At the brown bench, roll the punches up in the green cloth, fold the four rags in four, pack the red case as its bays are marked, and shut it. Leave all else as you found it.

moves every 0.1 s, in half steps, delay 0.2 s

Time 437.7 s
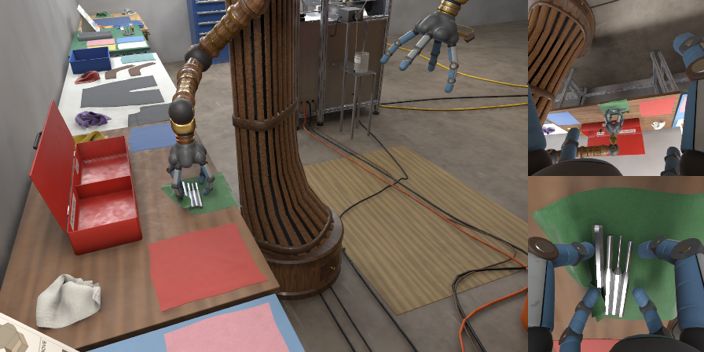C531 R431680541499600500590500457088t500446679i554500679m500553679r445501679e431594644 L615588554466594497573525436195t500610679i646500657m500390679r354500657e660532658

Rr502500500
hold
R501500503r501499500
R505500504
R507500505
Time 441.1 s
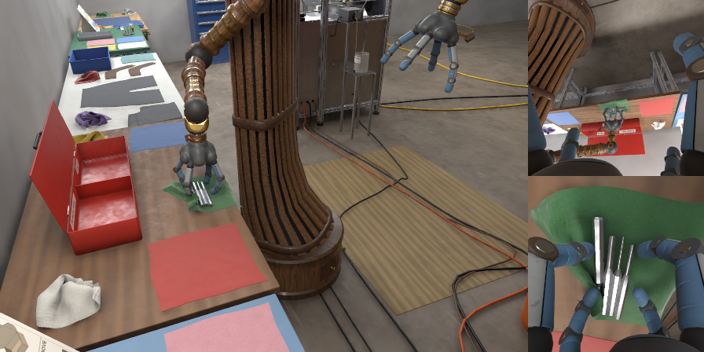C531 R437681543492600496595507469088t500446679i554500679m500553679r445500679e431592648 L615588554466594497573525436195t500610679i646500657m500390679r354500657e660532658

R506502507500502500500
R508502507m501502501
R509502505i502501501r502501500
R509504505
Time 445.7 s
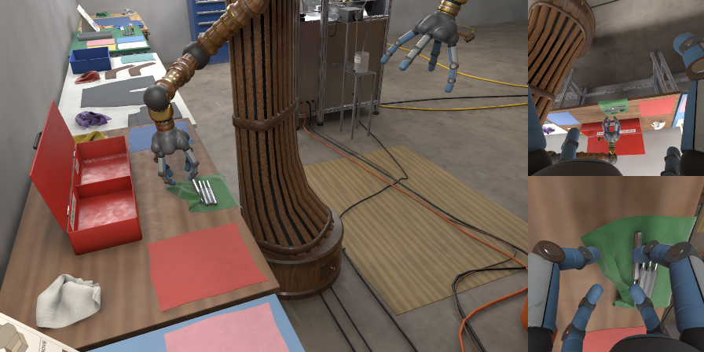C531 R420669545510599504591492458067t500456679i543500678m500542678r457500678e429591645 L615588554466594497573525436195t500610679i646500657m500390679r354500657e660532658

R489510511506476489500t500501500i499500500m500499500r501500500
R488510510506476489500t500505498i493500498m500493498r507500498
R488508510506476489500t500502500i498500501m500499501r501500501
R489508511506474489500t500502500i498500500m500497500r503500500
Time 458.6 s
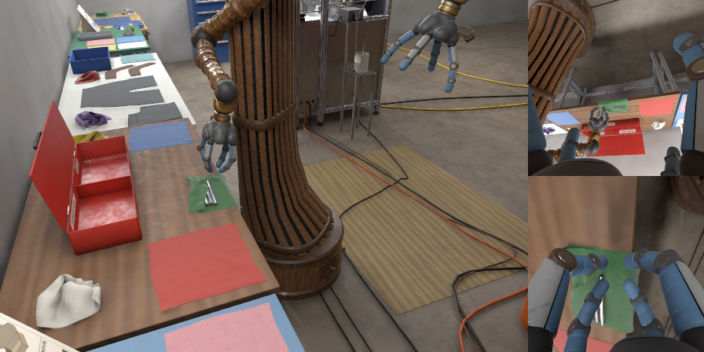C531 R448674569477597492589517457040t500470679i530500679m500530679r470500679e434580671 L615588554466594497573525436195t500610679i646500657m500390679r354500657e660532658

R521472474498500506500i503500500m500503500e533552487
R525470467497500507500t500497500i504500500m500504500r496500500e529554474
R525470467497500507500t500498500i503500500e525550469
R524472464498500506500t500497500i503500500m500503500r497500500e518546462
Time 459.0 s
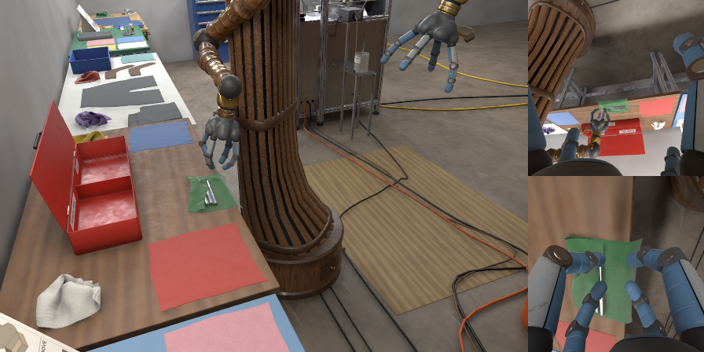C531 R451669566476597491589518457050t500465679i535500679m500535679r465500679e437585670 L615588554466594497573525436195t500610679i646500657m500390679r354500657e660532658

R523472466498500506500t500497500i503500500m500503500
R523470466497500507500r498500500
R523472468497500507500
R513482481r499500500
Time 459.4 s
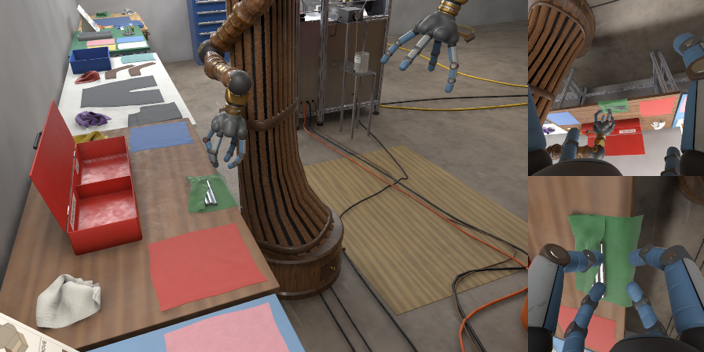C531 R456663558472595490588521457056t500462679i538500679m500538679r462500679e441594663 L615588554466594497573525436195t500610679i646500657m500390679r354500657e660532658

hold
R499498504
hold
hold
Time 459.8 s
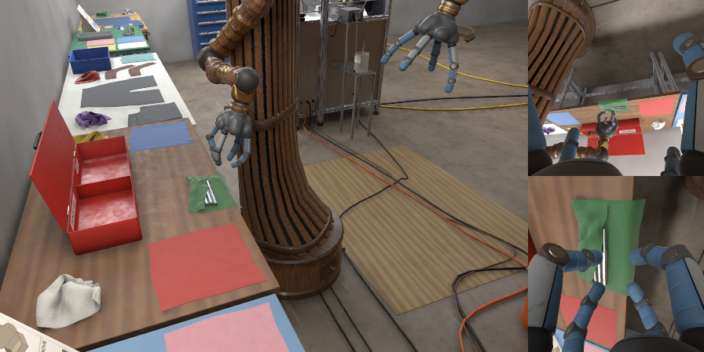C531 R460658553468594488587524457059t500461679i539500679m500539679r461500679e441598657 L615589554466594497573525436195t500610679i646500657m500390679r354500657e660532658

hold
Li498500502r502500502
Li490500508r510500508
Li477500516r523500516
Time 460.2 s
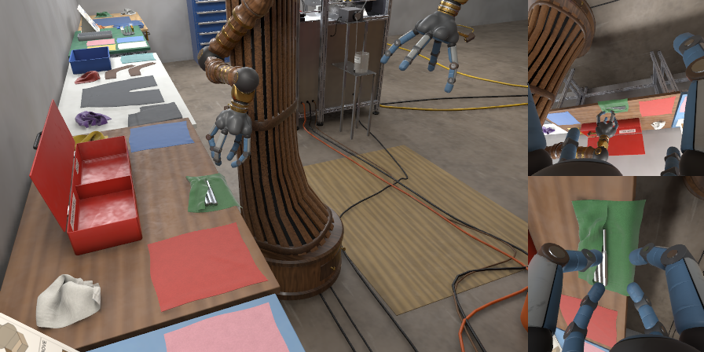C531 R460658553468594488587524457059t500461679i539500679m500539679r461500679e441598657 L615588554466594497573525436195t500610679i646500657m500390679r354500657e660532658

Li470500518r530500518
Li474500513r526500513
hold
hold
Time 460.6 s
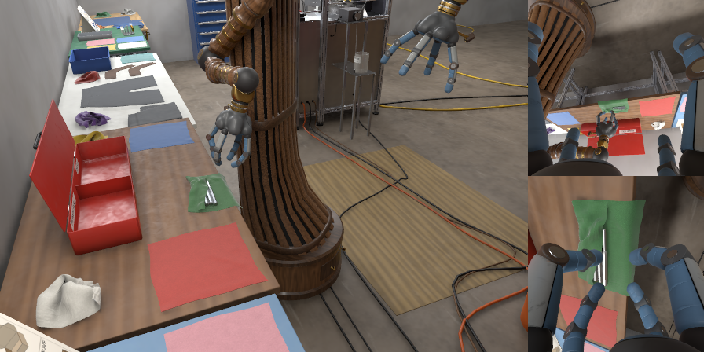C531 R460658553468594488587524457059t500461679i539500679m500539679r461500679e441598657 L615588554466594497573525436195t500610679i625500672m500390679r375500672e660532658

hold
hold
R507500494499500504500t500498500i502500500m500502500r498500500 L467520513497492503500t500497500i497500501m500503500r503500501
R514502486498498506500t500497500i503500500m500503500r497500500 L433544524495484509500t500494502i490500503m500509503r510500503
R518504481496496505500t500497500i503500500m500503500 L419554529494480511500t500498500i497500500m500502500r503500500e512556532
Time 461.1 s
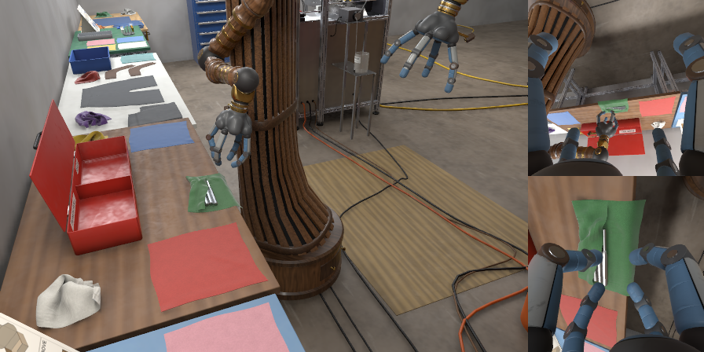C531 R460658553468594488587524457059t500461679i539500679m500539679r461500679e441598657 L615588554466594497573525436195t500610679i610500678m500390679r390500678e660532658

R518504481495496507500t500498500i503500500m500503500r497500500 L421552528494480511500t500495499i494500499m500505499r506500499e509554533
R517504483497496507500t500498500m500503500 L421552528493480512500t500491499i492500499m500508499r508500499e505556532
R517504483498496506500t500497500i503500500m500503500r497500500 L422552526493480512500t500497501i494500501m500505501r505500501
R515504482496498505500 L422552526494480511500t500489502i482500503m500517503r518500503
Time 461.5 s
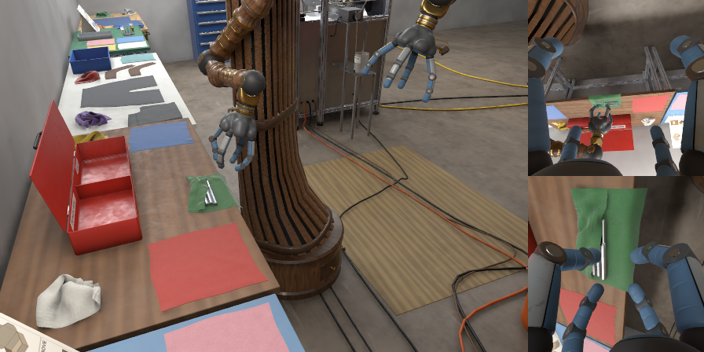C531 R463659549464592486587527458065t500457679i543500679m500542679r458500679e441601652 L599599559461591488579527446189t500605679i604500679m500396680r396500679e662543665

R515504482495498507500t500498500i503500500m500502500r497500500 L421552528494480511500t500500499i497500499m500503499r503500499
R517504483497496507500t500498500m500502500 L421552528494480511500t500495498i495500498m500505498r506500498e493558525
R517504483498496506500t500498500i503500500m500503500r497500500 L423552529493480512500t500494499i495500498m500505498r505500498e489556524
R515504482496496505500t500497500m500503500 L421552528493480512500t500490500i497500499m500509499r508500499
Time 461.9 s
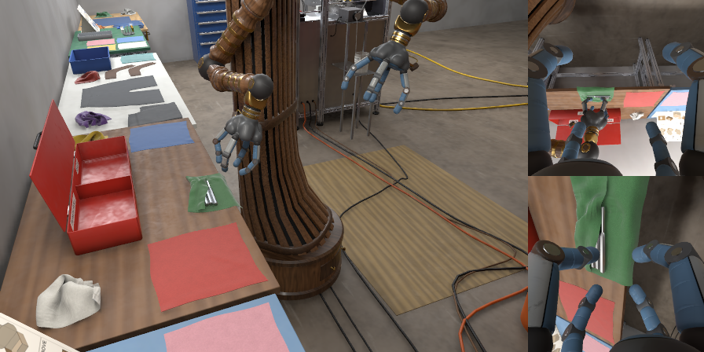C531 R466660544460590483586530459071t500454679i545500679m500545679r455500679e442604646 L582611563456587478585532457165t500594680i589500681m500410681r411500681e661556671

R517504483495496507500i502500500r497500500 L421552528494480511500t500490500i494500500m500505500
R517504483497498507500t500497500i503500500m500503500 L421552528494482511500t500491500i495500500m500505500r505500500
R516504480498498506500r497500500 L422552526494482511500t500493500i492500500m500507500r506500500
R515504482496496505500t500498500i503500500m500503500 L422552526494480511500t500493500i490500500m500510500r506500500
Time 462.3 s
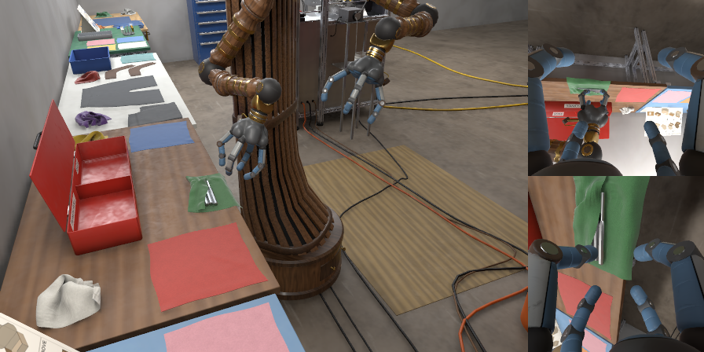C531 R470662540456588480586534461077t500451679i548500679m500548679r452500679e443607641 L565622568454582467588537469151t500586679i586500679m500416679r416500679e658570676

R517502483495496507500t500498500r497500500 L422552526494480511500t500493500i493500500m500506500r507500500
R517502483497498507500t500497500i503500500m500503500 L421552528494480511500t500493500i495500500m500505500
R517504483497498507500r498500500 L421552528494480511500t500494500i493500500m500507500r507500500
R515504482495496507500t500497500i503500500m500503500r497500500 L422552526494480511500t500494500i490500500m500511500r511500500
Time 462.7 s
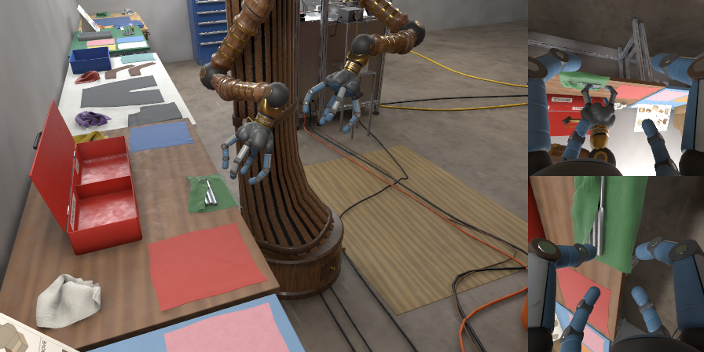C531 R474663535453585477585537462083t500449679i551500679m500551679r449500679e446610635 L548634573453577457588543480133t500576679i576500679m500424679r423500679e649587682

R514506484496496505500r498500500 L420552526495482509500t500491500i493500500m500507500r507500500
R508510490498498506500t500499500 L424546514495494507500t500495500i495500500m500505500r505500500
R501516498498500506500t500499500i501500500r499500500 L431542502496506505500t500495500i495500500m500505500r505500500
R498520499497500503500 L436540495497512503500t500496500i495500500m500505500r505500500
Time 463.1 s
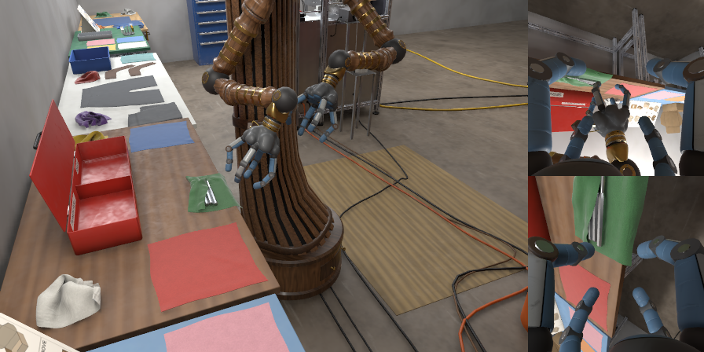C531 R477664530449582474584540463090t500445679i554500679m500554679r446500679e448613630 L531645578454571447586550491115t500568679i567500679m500433679r433500679e634606690

R496520499497500503500 L436538493497512503500
R497520501496500505500 L436538495494512504500t500489498i485500497m500515497r515500497
R497520503i501500500m500501500r499500500 L436538495494512504500t500496500i496500500m500504500r504500500
R497518503499498504500 L433538496496514505500t500495499i494500499m500506499r506500499
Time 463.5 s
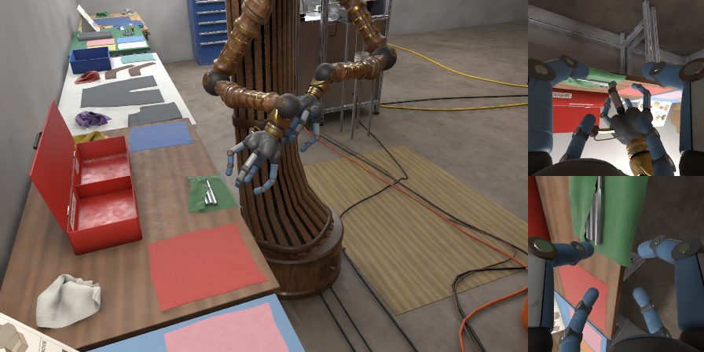C531 R477668529446580473582543462091t500444679i555500679m500555679r445500679e448613629 L516655577448569449584552485104t500562679i563500679m500438679r437500679e626610686

R497518501498500506500 L434536494496514505500t500496500i495500500m500505500r504500500
R498520499496500505500 L434538493497512503500t500500501i501500501m500499501r499500501
R498520499497500503500t500499500r499500500 L436538493497512503500t500500501i501500501m500499501r499500501
R497518501499500504500 L436538495496514505500
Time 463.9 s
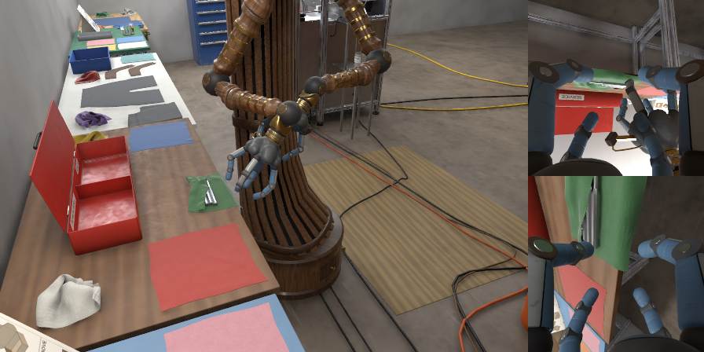C531 R476672529444578472581545462092t500444679i556500679m500556679r444500679e449613628 L502662576442566452581554476090t500556678i555500678m500445678r445500678e619612680

R497518501499500504500 L436536493496514505500t500498500i499500500m500501500r502500500
R497520501496500505500 L437536491496512505500t500497499i496500499m500504499r504500499
R497520501496500505500 L437538491496512505500t500498500i498500500m500502500r501500500
R497520503499500504500 L434538493494512504500t500498500i498500500m500503500r502500500
